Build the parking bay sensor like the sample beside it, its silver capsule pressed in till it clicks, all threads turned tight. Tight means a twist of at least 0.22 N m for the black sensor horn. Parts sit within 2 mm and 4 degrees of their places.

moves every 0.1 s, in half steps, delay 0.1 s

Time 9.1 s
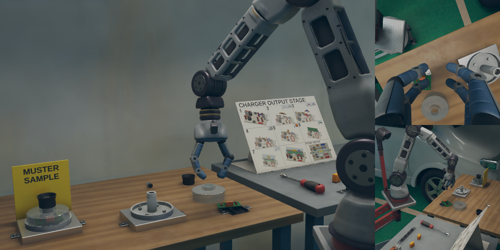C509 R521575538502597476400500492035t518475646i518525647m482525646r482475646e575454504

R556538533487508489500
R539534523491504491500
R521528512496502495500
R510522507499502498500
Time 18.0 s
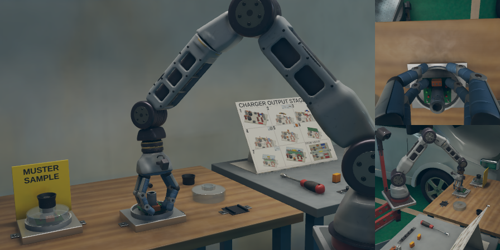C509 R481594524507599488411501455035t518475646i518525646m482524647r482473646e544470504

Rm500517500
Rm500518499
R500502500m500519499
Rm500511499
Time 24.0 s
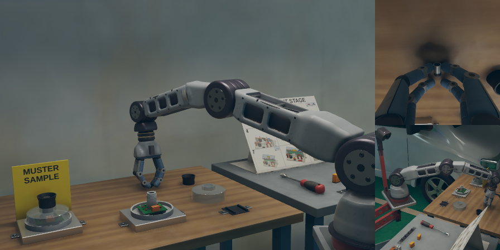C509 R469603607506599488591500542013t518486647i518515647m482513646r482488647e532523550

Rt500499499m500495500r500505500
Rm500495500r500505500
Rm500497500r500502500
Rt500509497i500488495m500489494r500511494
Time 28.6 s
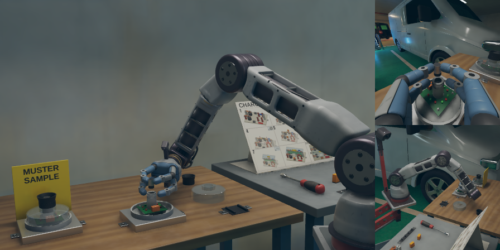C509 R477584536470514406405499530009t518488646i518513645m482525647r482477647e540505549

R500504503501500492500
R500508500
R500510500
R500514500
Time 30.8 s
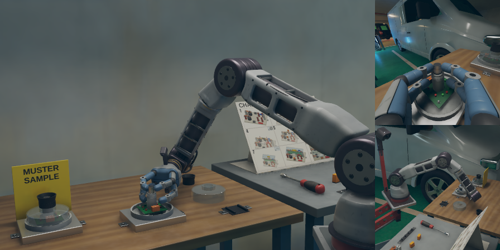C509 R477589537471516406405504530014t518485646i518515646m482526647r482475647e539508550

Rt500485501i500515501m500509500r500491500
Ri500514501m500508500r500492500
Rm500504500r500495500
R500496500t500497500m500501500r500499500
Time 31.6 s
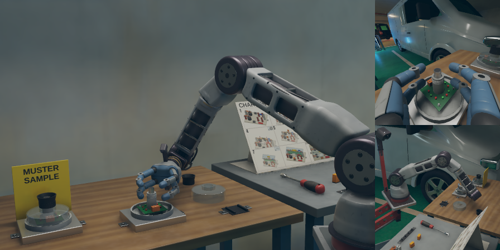C509 R477586537471516406405504530046t518469647i518531646m482535647r482466647e540506549

R512454496m500497500
R522464493
R531482492
R536500491
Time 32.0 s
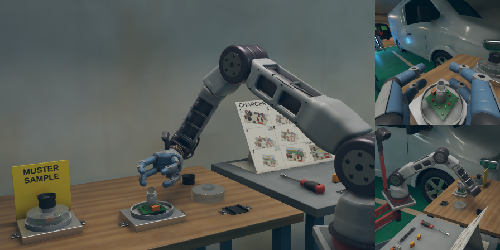C509 R479576536470516406405503531046t518469647i518531646m482532647r482468647e543499546

R524514492
R509518496
R500520500
R500518500
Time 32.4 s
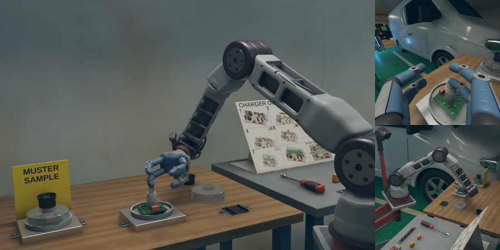C509 R484577535470516406405503531046t518469647i518531646m482531647r482468647e545497547

R499520498
hold
hold
hold
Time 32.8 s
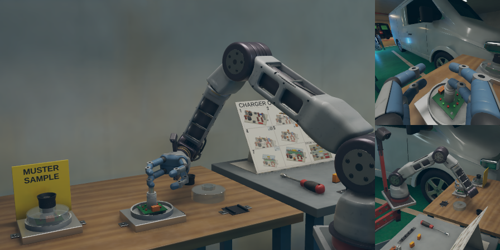C509 R484578535470515406405501530046t518469647i518531646m482531647r482468647e545498547

Rm500500499
hold
R499520498m500499500
R499522498
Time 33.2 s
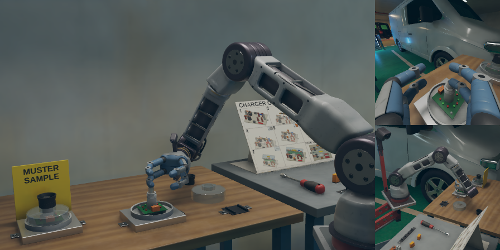C509 R484578535470515406405500530046t518469647i518531646m482532646r482468647e545498547

R500526497
R502530499
hold
R499530498
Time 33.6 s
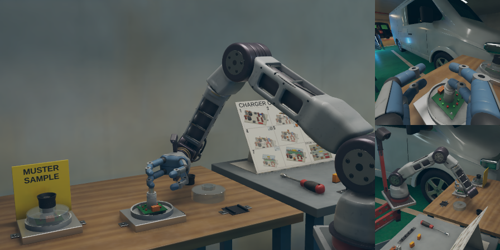C509 R484578535470514406405499530046t518469647i518531646m482531646r482468647e545498547

R499530498m500500501
hold
Rm500501501
R502516503505500489500t500496500i500504500m500505501r500497500
R508496507513500491500t500493500i500507501m500510501r500493500
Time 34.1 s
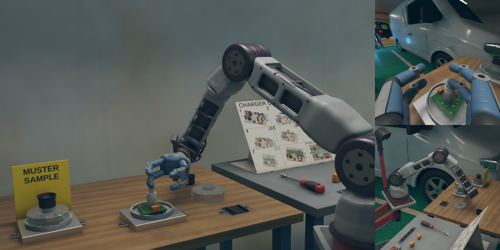C509 R484578535470514406405498530046t518469647i518531646m482530646r482468647e545499547

R523484528533496498500t500490499i500510500m500515500r500490499
R542476554559492509500t500489500i500512500m500519499r500489499
R558482572579482519500t500488500i500512500r500488500
R564494577587474521500t500488500i500512500m500510499r500488500
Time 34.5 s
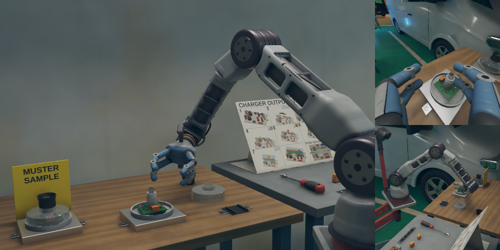C509 R490576542472540413404486524068t518458646i518542647m482546647r482458646e551489544

R565508579590466518500t500489500i500512500m500508500r500488500
R565514579589460514500t500489500i500512500m500509500r500488500
R565522579588454508500t500489500i500512500m500510500r500488500
R564528577584450500500t500489500i500512500m500511500r500488500
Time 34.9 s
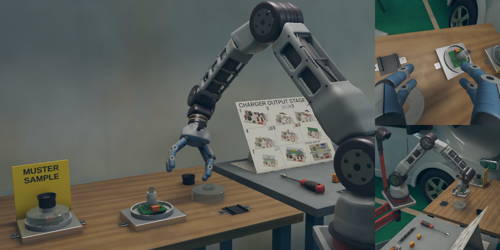C509 R505579560483583447406471485097t518443647i518556647m482557646r482444647e562473534

R557530567575452495500t500488500i500512500m500511500r500488500
R546530556563458491500t500490500i500512499m500512500r500488499
R535530541546468491500t500492500r500492500
R522528526530480493500
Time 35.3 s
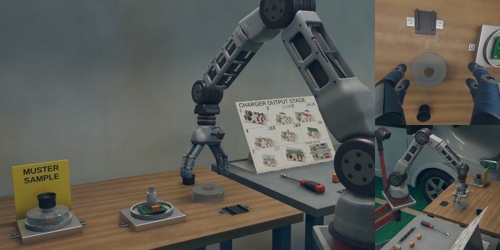C509 R516585574496599489416491446126t518429647i518571647m482571646r482429646e567465524

R511524512516490495500i500502500
R504518505508496497500
R501512502
hold
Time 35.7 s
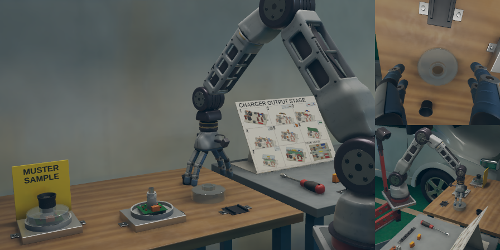C509 R519589577500600500420500440126t518426647i518574646m482574646r482426647e567464523

hold
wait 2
R497520500501498502500t500502500i500497500m500497500r500502500
R496540501t500504500i500496500r500503500
R497546500t500513503i500481505m500481505r500519505
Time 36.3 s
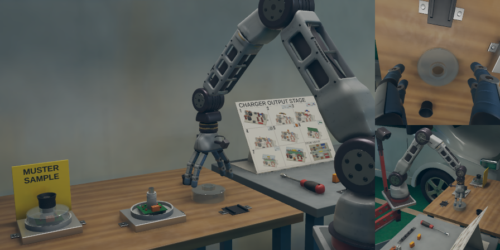C509 R519590577500600500420500440126t518426647i518574646m482574646r482426647e566465524

R497536500t500501500i500499500m500499500r500500499
R497524500t500501501i500496501m500496501r500502501
R500516500t500515502i500475502m500475502r500524502
Rt500498499i500503498m500504498r500497498
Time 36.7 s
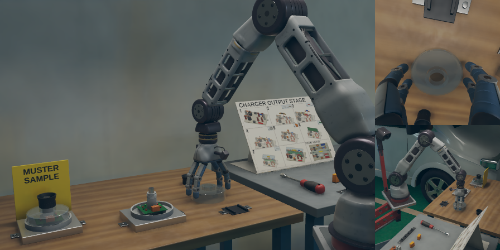C509 R518599577499600500421499439118t518432648i518566648m482565648r482434648e563468527

Rt500505500i500493501m500493501r500508501
Rt500490497i500514496m500514496r500489496
Rt500495498m500509497r500492497
Ri500509497r500492497
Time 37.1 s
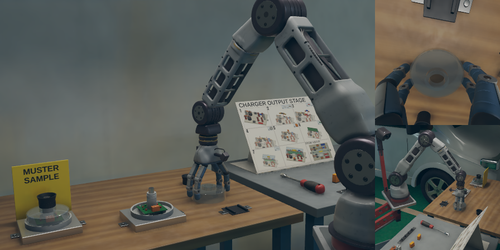C509 R518600577499600500421499439107t518437648i518560649m482560649r482439649e562469528

Rt500505499i500500499m500501499r500499499
Rt500510500i500494500m500495500r500505500
Ri500491500m500491500r500509500
Rt500504500i500495500m500494500r500506500
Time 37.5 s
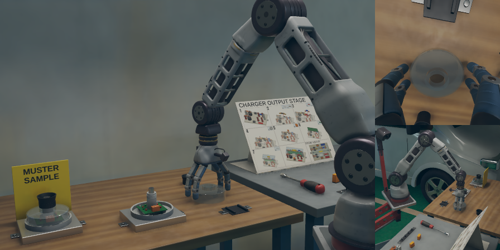C509 R518600577499600500421499439113t518437647i518566646m482567646r482433646e562469527

Rt500499500i500495500m500495500r500505500
Rt500499500i500496500m500496500r500504500
R499498498t500501500m500496500r500504500
R495480496502494499500t500503500r500501500
R489458488502486499500t500500501i500498500r500503500
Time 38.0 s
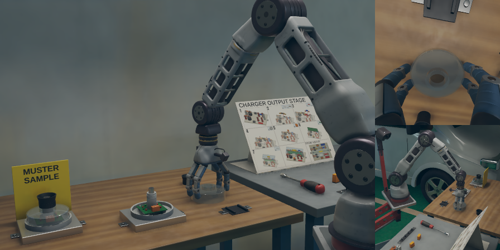C509 R518600577499600500421499439102t518440647i518558646m482559646r482441646e562469527

R469440468500462500500t500506501i500487501m500487501r500513501
R448434446499436498500t500514501i500476501m500477501r500525501
R431432429499418498500t500520501i500470500m500470500r500531500
R425436421499410498500r500531500
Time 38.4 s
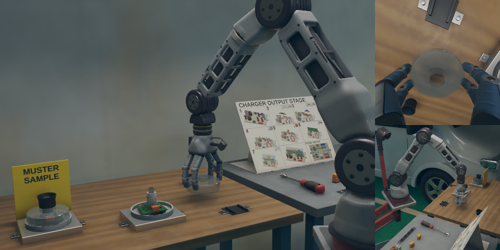C509 R512589571500600501439500421098t518442647i518556647m482556647r482441646e564464520

R423442418498406501500t500517501i500473500m500473500r500529501
R420448417498404501500t500515501i500476500m500476500r500527501
R420454417499404498500t500513500i500479500m500479500r500523501
R421462419499404498500t500511501i500482501m500482501r500520501
